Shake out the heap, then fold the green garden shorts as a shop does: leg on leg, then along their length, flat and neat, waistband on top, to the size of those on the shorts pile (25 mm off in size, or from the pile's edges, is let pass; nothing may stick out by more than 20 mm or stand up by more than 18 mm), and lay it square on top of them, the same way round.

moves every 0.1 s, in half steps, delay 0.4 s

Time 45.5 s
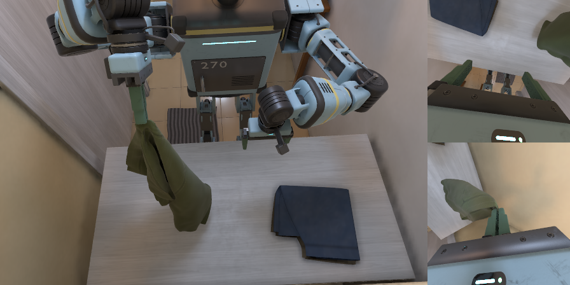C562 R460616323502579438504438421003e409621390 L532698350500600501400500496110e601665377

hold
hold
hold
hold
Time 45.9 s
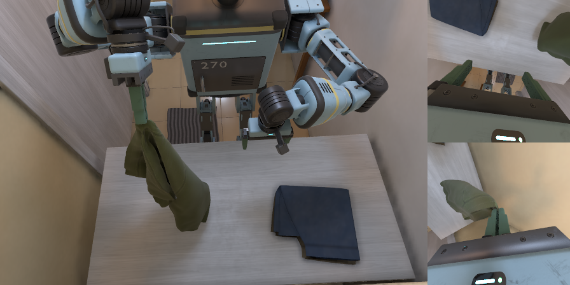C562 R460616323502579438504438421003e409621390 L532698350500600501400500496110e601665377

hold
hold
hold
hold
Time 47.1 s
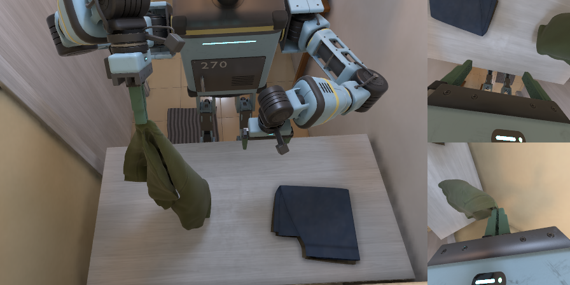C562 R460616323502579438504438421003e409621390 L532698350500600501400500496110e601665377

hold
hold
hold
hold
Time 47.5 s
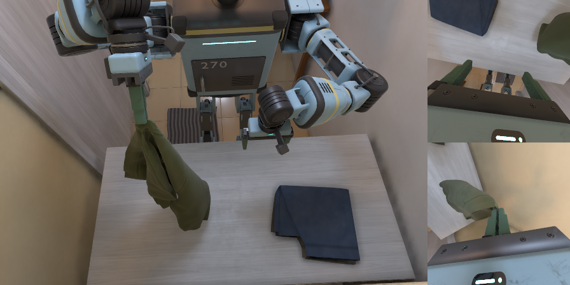C562 R460616323502579438504438421003e409621390 L532698350500600501400500496110e601665377

hold
hold
hold
hold
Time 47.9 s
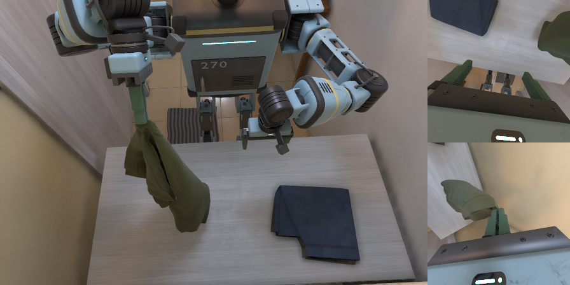C562 R460616323502579438504438421003e409621390 L532698350500600501400500496110e601665377

hold
R501498498501506496500
R502498497502510491500
R505498496500512490500
R505498496498514489500
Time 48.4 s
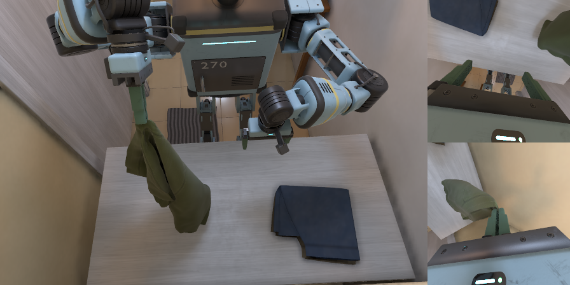C562 R460616323502579438504438421003e409621390 L532698350500600501400500496110e601665377

R504496495500516487500
R504496495501518486500
R506498495501518486500
R506498495501520486500
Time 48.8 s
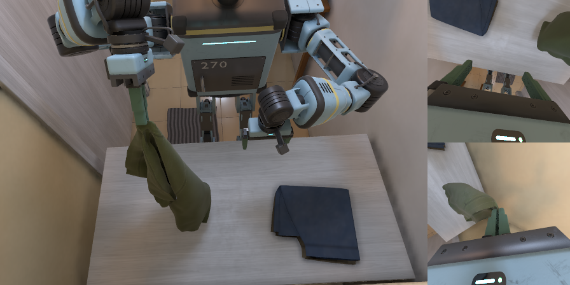C562 R461616322503579439495439421003e410621390 L532698350500600501400500496110e601665377

R505498494499520484500
R505496494499522482500
R505496494500524480500
R506496492502524481500
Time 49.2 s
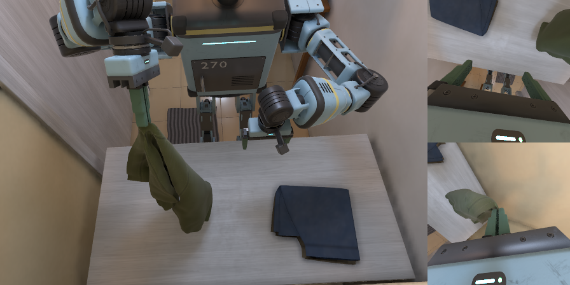C562 R462616321502579439479440422003e411621389 L532698350500600501400500496110e601665377

R508498493502524481500
R508498493500524480500e507494500
R506498492500526480500
R506496492500526480500
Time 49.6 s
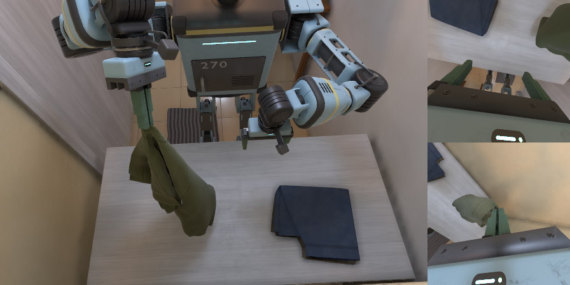C562 R463616320503579438459445428003e413621388 L532698350500600501400500496110e601665377

R508494493499526479500
R508496493499526479500
R507498490501526478500
R507498490501528478500
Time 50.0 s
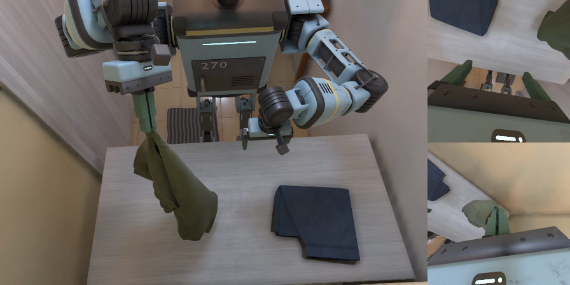C562 R464616318502579439438453437003e415620388 L532698350500600501400500496110e601666377

R506498492500528480500
R508498493500526480500
R508496493500526480500
R506496492500526480500
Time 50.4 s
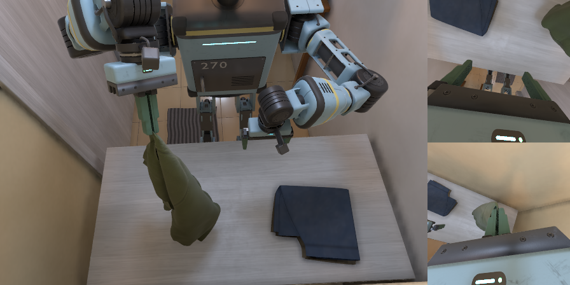C562 R466615316503579439420465451003e418620387 L532698350500600501400500496110e601665377

R506498492500524480500
R506498492500522480500e508496499
R506496495499522482500e507496500
R506496495500522483500e509496502
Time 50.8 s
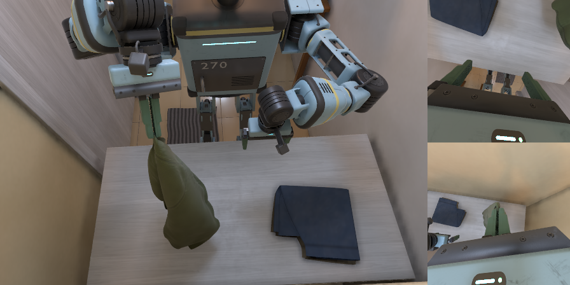C562 R468615314502579439408478469003e421620386 L532698350500600501400500496110e601665377

R505500494500522483500
R505500494499520484500
R505494494499518484500
R504496495501518486500
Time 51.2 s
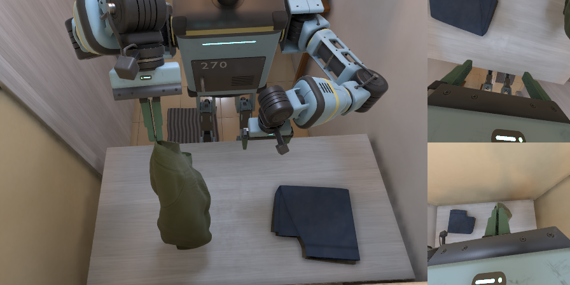C562 R469614312503579438401493486003e422619386 L532698350500600501400500496110e601665377

R505498496500516487500
R505498496498516489500
R504498495500514490500
R502498497502512491500
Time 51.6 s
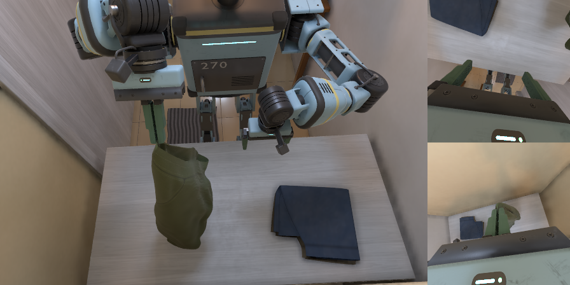C562 R470614311503579439400505501003e424619385 L532698350500600501400500496110e601665377

R501498498
hold
R500498500498500499500
hold
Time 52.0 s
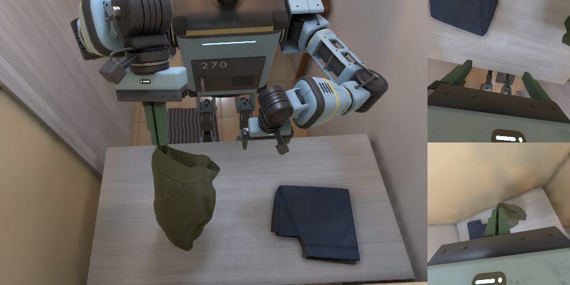C562 R471614310503579438402514513003e426619385 L532698350500600501400500496110e601665377

hold
hold
hold
hold
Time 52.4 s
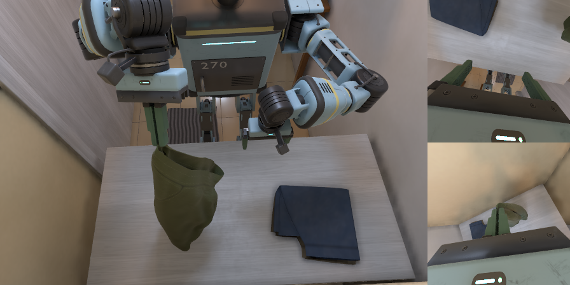C562 R471614309503579439403516516003e427619385 L532698350500600501400500496110e601665377

hold
hold
hold
hold
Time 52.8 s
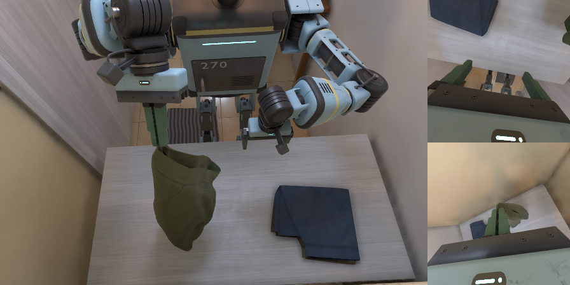C562 R471614309503579439403516516003e427619385 L532698350500600501400500496110e601665377

hold
hold
hold
hold
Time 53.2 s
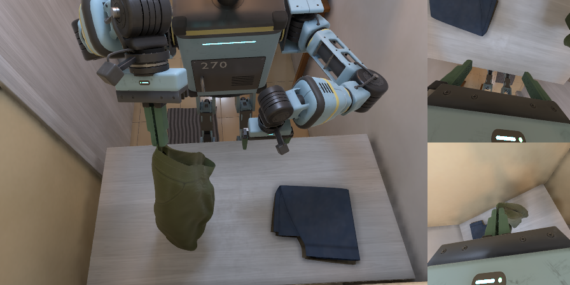C562 R471614309503579439403516516003e427619385 L532698350500600501400500496110e601665377

hold
hold
hold
hold
